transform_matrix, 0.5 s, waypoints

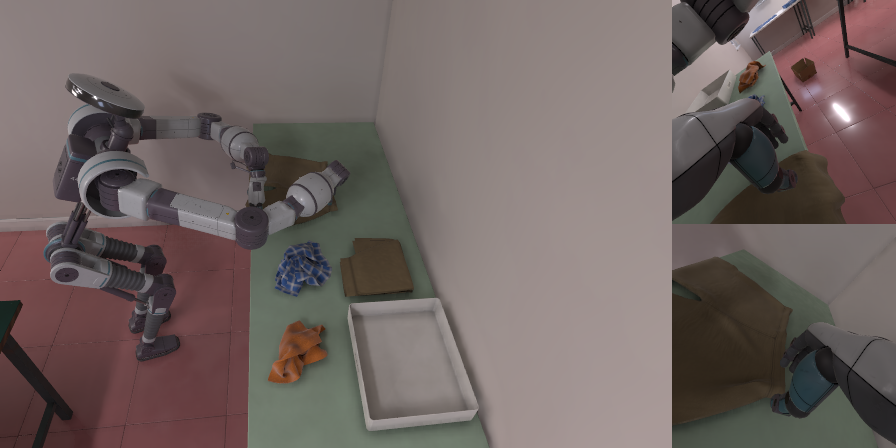R 909 -253 86, 0 1 -100, 51 86 1, 52, tips 21 22 153, 30 94 155, 6 94 154. L 563 -229 80, -1 0 -100, 27 96 0, 52, tips 21 -22 153, 30 -94 155, 6 -95 154. Base. Camera 137 -1584 1371, 38 62 -69, 88 -47 6
right matrix: -0.860 0.510 0.000 0.909 0.510 0.860 0.008 -0.253 0.004 0.007 -1.000 0.086; gripper: 0.052; thumb: 0.021 0.022 0.153; index: 0.030 0.094 0.155; middle: 0.006 0.094 0.154
left matrix: -0.962 0.272 -0.012 0.563 0.272 0.962 0.002 -0.229 0.012 -0.001 -1.000 0.080; gripper: 0.052; thumb: 0.021 -0.022 0.153; index: 0.030 -0.094 0.155; middle: 0.006 -0.095 0.154
base: 0.000 0.000 0.000

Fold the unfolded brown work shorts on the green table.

right matrix: -0.859 0.512 -0.003 0.907 0.512 0.859 -0.004 -0.251 0.000 -0.005 -1.000 0.023; thumb: 0.022 0.022 0.153; index: 0.030 0.095 0.154
left matrix: -0.962 0.272 -0.007 0.559 0.272 0.962 -0.004 -0.237 0.006 -0.006 -1.000 0.022; index: 0.030 -0.095 0.155
